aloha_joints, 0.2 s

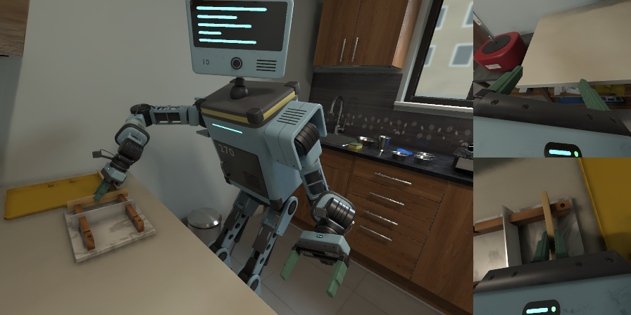R joints 112 53 -105 117 -141 64 82, 563 -246 868, 63 -1 -78, -3 -100 -1, 11. L joints -11 2 52 144 55 -54 130, 308 471 890, 90 15 -41, -4 -91 -42, 110. Torso joints 410. Base. Camera 710 636 1300, -66 -69 -31, -74 67 7
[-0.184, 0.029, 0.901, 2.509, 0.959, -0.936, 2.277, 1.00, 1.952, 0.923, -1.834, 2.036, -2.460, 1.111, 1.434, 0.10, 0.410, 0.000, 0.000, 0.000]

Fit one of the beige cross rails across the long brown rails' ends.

[-0.183, 0.028, 0.898, 2.507, 0.956, -0.937, 2.277, 1.00, 1.924, 0.911, -1.849, 2.012, -2.483, 1.089, 1.447, 0.00, 0.410, 0.000, 0.000, 0.000]
